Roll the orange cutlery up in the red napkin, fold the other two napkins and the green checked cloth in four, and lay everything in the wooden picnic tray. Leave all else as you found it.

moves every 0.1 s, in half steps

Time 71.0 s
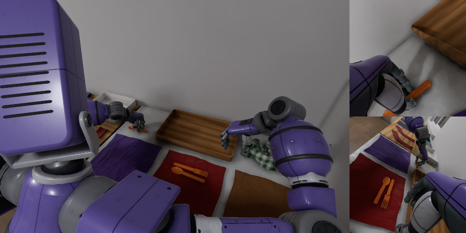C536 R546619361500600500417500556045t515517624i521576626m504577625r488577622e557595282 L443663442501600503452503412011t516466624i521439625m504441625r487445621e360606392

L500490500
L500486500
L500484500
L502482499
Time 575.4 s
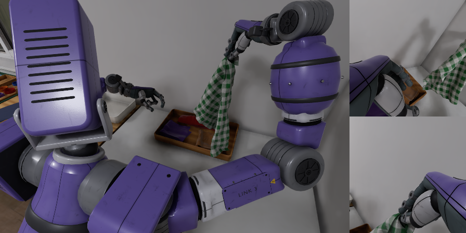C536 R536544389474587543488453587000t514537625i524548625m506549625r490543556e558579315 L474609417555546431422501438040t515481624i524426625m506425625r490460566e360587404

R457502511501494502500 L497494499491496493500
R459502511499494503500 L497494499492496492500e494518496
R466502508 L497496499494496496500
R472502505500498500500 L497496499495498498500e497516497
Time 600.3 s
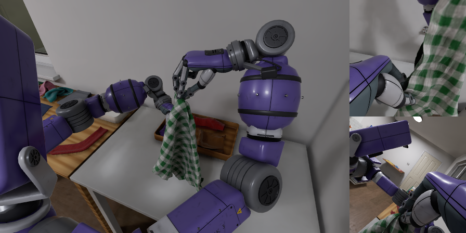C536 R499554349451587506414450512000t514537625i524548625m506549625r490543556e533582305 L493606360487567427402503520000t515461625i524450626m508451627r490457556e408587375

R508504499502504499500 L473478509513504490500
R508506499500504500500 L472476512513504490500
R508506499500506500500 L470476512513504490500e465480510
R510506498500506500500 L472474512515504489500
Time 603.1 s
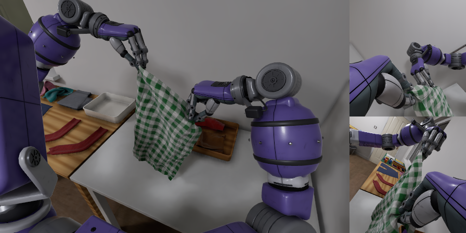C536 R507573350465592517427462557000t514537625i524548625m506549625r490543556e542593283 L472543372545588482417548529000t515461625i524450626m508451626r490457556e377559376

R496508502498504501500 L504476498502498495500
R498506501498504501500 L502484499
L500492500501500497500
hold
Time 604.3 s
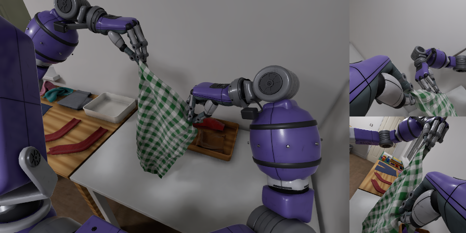C536 R507574351465592517429462559000t514537625i524548625m506549625r490543556e543594282 L472539372547587484418550529000t515461625i523450625m508451626r490457556e377558376

hold
hold
hold
hold
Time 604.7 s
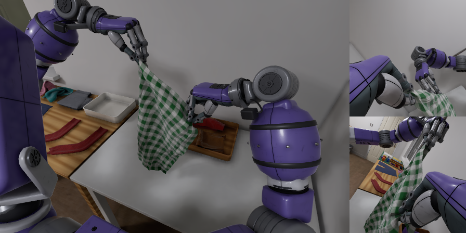C536 R507574351465592517429462559000t514537625i524548625m506549625r490543556e543594282 L472539372547587484418550529000t515461625i523450625m508451626r490457556e377558376

hold
hold
hold
hold
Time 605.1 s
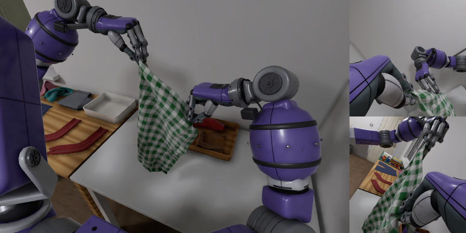C536 R507574351465592517429462559000t514537625i524548625m506549625r490543556e543594282 L472539372547587484418550529000t515461625i523450625m508451626r490457556e377558376

hold
hold
hold
hold
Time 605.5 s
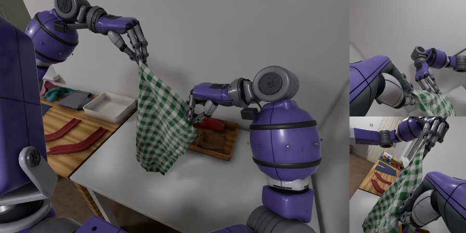C536 R507574351465592517429462559000t514537625i524548625m506549625r490543556e543594282 L472539372547587484418550529000t515461625i523450625m508451626r490457556e377558376

hold
hold
hold
hold
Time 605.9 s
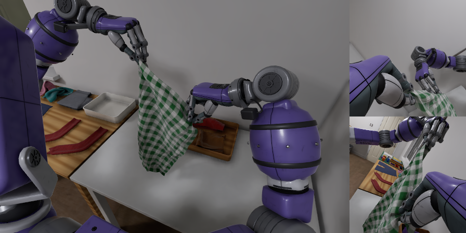C536 R507574351465592517429462559000t514537625i524548625m506549625r490543556e543594282 L472539372547587484418550529000t515461625i523450625m508451626r490457556e377558376

hold
hold
hold
hold
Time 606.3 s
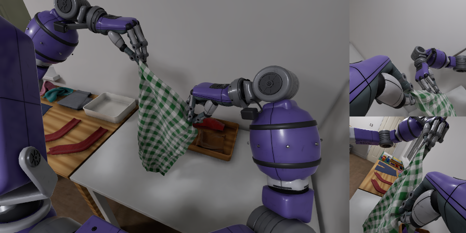C536 R507574351465592517429462559000t514537625i524548625m506549625r490543556e543594282 L472539372547587484418550529000t515461625i523450625m508451626r490457556e377558376

hold
hold
hold
hold
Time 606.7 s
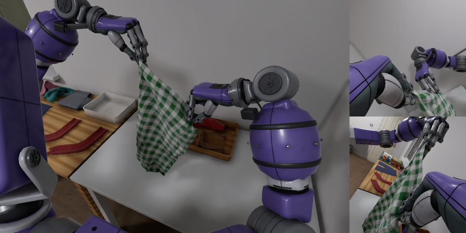C536 R507574351465592517429462559000t514537625i524548625m506549625r490543556e543594282 L472539372547587484418550529000t515461625i523450625m508451626r490457556e377558376

hold
hold
hold
hold
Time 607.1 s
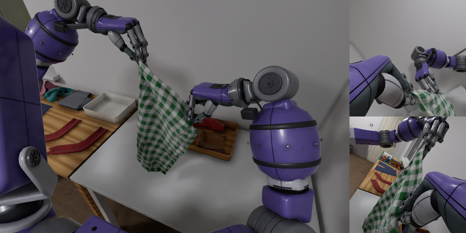C536 R507574351465592517429462559000t514537625i524548625m506549625r490543556e543594282 L472539372547587484418550529000t515461625i523450625m508451626r490457556e377558376

hold
hold
hold
hold
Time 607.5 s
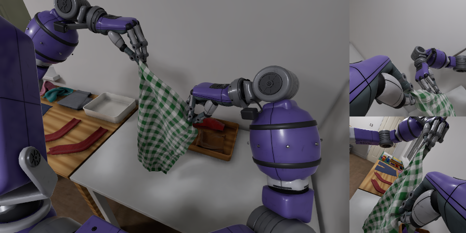C536 R507574351465592517429462559000t514537625i524548625m506549625r490543556e543594282 L472539372547587484418550529000t515461625i523450625m508451626r490457556e377558376

hold
hold
hold
hold
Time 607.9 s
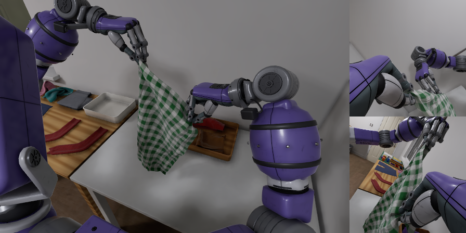C536 R507574351465592517429462559000t514537625i524548625m506549625r490543556e543594282 L472539372547587484418550529000t515461625i523450625m508451626r490457556e377558376

hold
hold
hold
Rt503520493
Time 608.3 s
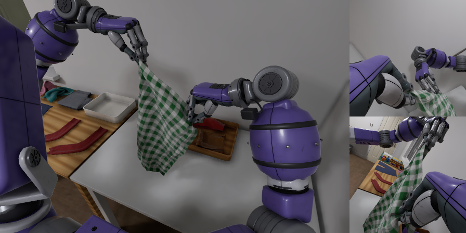C536 R507574351465592517429462559000t514537625i524548625m506549625r490543556e543594282 L472539372547587484418550529000t515461625i523450625m508451626r490457556e377558376

Rt502511496i499500500m500500498r500499502
Rt501493499i501516502m501515500r500497506
Rt501481500i502525501m501524500r500498506
Rt500476501i501523501m500522501r500499506
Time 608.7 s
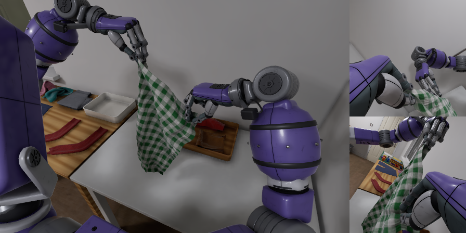C536 R507574351465592517429462559015t515532624i525561627m507563625r490541561e543594282 L472539372547587483418550529000t515461625i523450625m508451626r490457556e377558376

Rt500485500i499516499m500514500r500500505
hold
hold
hold
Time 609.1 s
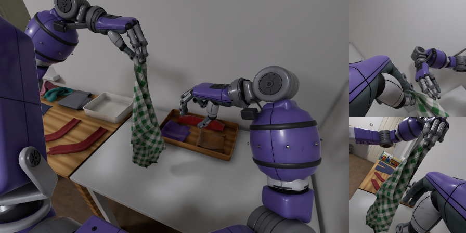C536 R507574351465592517429462559044t515517624i524576626m507577625r490541566e543594282 L472539372547587483418550529000t515461625i523450625m508451626r490457556e377558376

hold
hold
hold
hold
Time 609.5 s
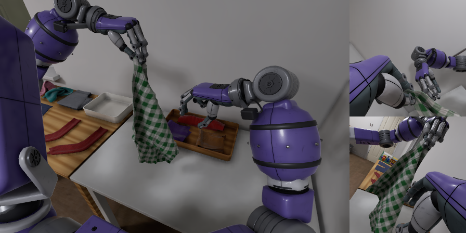C536 R507574351465592517429462559045t515517624i524577626m507577625r490541566e543594282 L472539372547587483418550529000t515461625i523450625m508451626r490457556e377558376

hold
hold
hold
hold
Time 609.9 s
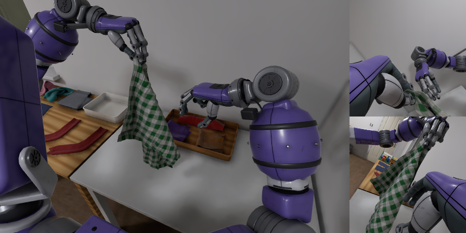C536 R507574351465592517429462559045t515517624i524577626m507577625r490541566e543594282 L472539372547587483418550529000t515461625i523450625m508451626r490457556e377558376

hold
hold
hold
hold
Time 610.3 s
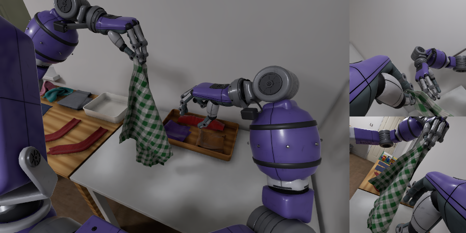C536 R507574351465592517429462559045t515517624i524577626m507577625r490541566e543594282 L472539372547587483418550529000t515461625i523450625m508451626r490457556e377558376

hold
R503502501497500499500
R506504500496502500500 L501498502
R510508498493506503500 L501496502
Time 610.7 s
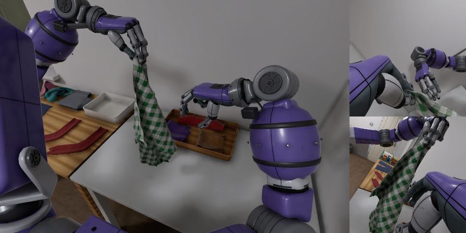C536 R507574351466593516429463560045t515517624i524577626m507577625r490541566e543594282 L472539372547587483418550529000t515461625i523450625m508451626r490457556e377558376

R516514498487510505500 L501494502
R521520498482512508500 L501492502
R524522496480514509500 L502492504
R528524495478516509500 L502490506499500498500
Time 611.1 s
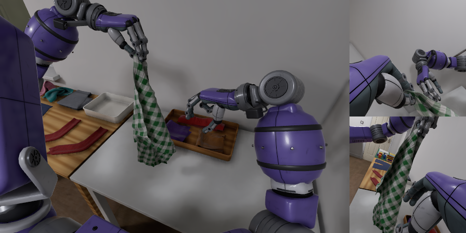C536 R512578350462592508437468570045t515517624i524577626m507577625r490541566e543594280 L473538373547587483418550529000t515461625i523450625m508451626r490457556e378557375

R528526495477518512500 L502490504
R529526497478518514500e504500474 L502490504
R529526497478518514500e504498474 L502490506
R525528498480518515500e502508480 L502490504
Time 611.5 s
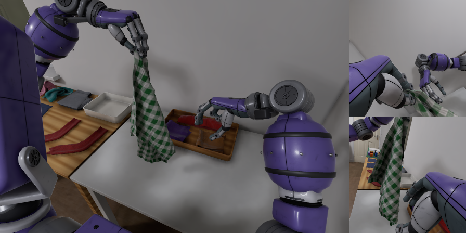C536 R517584348453588498450475583045t515517624i524577626m507577625r490541566e544594275 L473535374548586483419551529000t515461625i523450625m508451626r490457556e380556375

R520534500480518515500e501514482 L502492504499500498500
R514536503482518514500 L502492504
R509538507483518516500 L502494504
R506542508485518517500 L502494504
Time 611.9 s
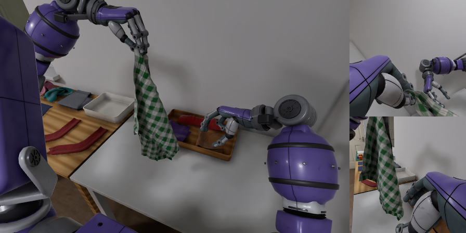C536 R520591349442581493464482592045t515517624i524577626m507577625r490541566e544598271 L473534374549586483419552529000t515461625i523450625m508451626r490457556e381555374

R503544512487516516500 L502494504
R501546513487516516500 L502494504
R498546512487518516500 L502494504499500498500
R500546511487518516500 L502496504
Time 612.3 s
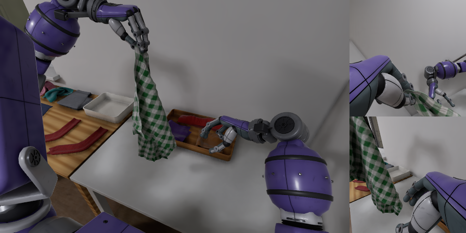C536 R520601351432573494478488597045t515517624i524577626m507577625r490541566e544602267 L474533375549585483420552529000t515461625i523450625m508451626r490457556e382555374

R500544511488518518500 L501496502
R500546511489520520500 L501494502
R500546511491520519500 L502494504
R500546511491518519500 L502494504
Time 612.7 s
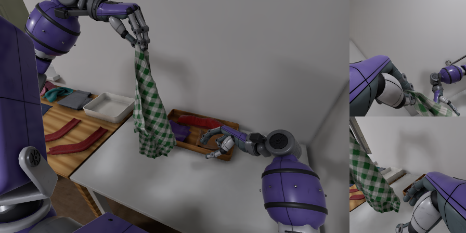C536 R520610354422562498493494600045t515517624i524577626m507577625r490541566e543606262 L474531376549585482420552529000t515461625i523450625m508451626r490457556e383554374

R500544511493518518500e497508477 L502496504
R501536508494516516500 L501496502499500498500
R500528504495514513500 L501496502
R499522503497508508500
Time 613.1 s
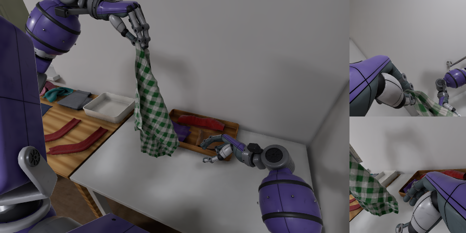C536 R520618356415552505506499600045t515517624i524577626m507577625r490541566e542607258 L474531376550585482420553528000t515461625i523451625m508451626r490457556e383554374

R499512503500504504500
R499506503499502503500
hold
hold
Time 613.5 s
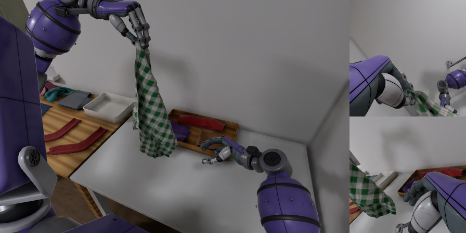C536 R519619356414550507508500600045t515517624i524577626m507577625r490541566e542608258 L474530376550585482420553528000t515461625i523451625m508451626r490457556e384554374

hold
hold
hold
hold
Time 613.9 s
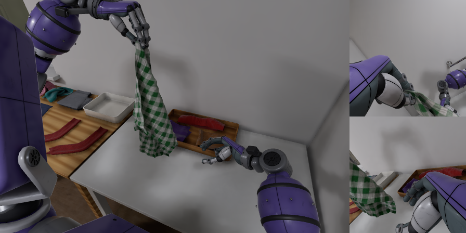C536 R519619356414550506508500600045t515517624i524577626m507577625r490541566e542608258 L474530376550585482420553528000t515461625i523451625m508451626r490457556e384554374

hold
hold
hold
hold
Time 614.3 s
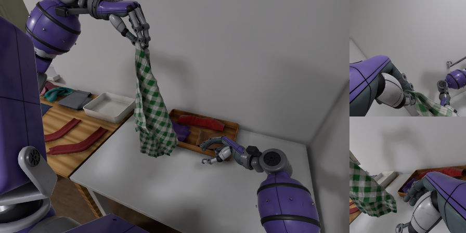C536 R519619356414550506508500600045t515517624i524577626m507577625r490541566e542608258 L474530376550585482420553528000t515461625i523451625m508451626r490457556e384554374

hold
hold
hold
hold
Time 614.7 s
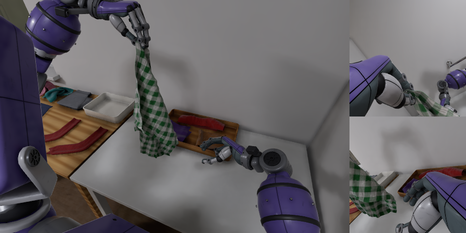C536 R519619356414550506508500600045t515517624i524577626m507577625r490541566e542608258 L474530376550585482420553528000t515461625i523451625m508451626r490457556e384554374

hold
hold
hold
hold
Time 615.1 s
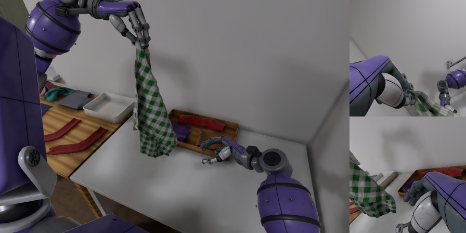C536 R519619356414550506508500600045t515517624i524577626m507577625r490541566e542608258 L474530376550585482420553528000t515461625i523451625m508451626r490457556e384554374

hold
hold
hold
hold
hold
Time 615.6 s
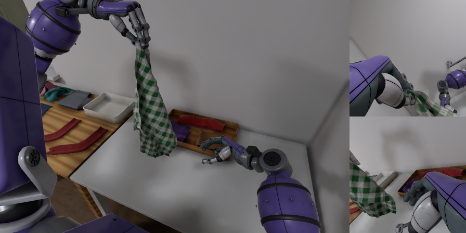C536 R519619356414550506508500600045t515517624i524577626m507577625r490541566e542608258 L474530376550585482420553528000t515461625i523451625m508451626r490457556e384554374

hold
hold
hold
hold
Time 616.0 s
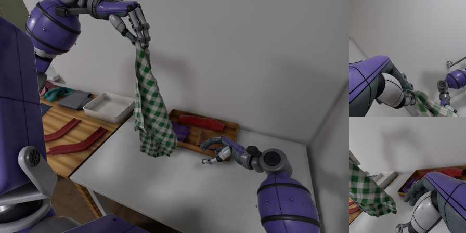C536 R519619356414550506508500600045t515517624i524577626m507577625r490541566e542608258 L474530376550585482420553528000t515461625i523451625m508451626r490457556e384554374

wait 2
L499500498500502500500
R499500503500498500500 L498500494500504500500
R498500505500494500500 L494500492499508498500
R496500506500492500500 L492500486499512498500
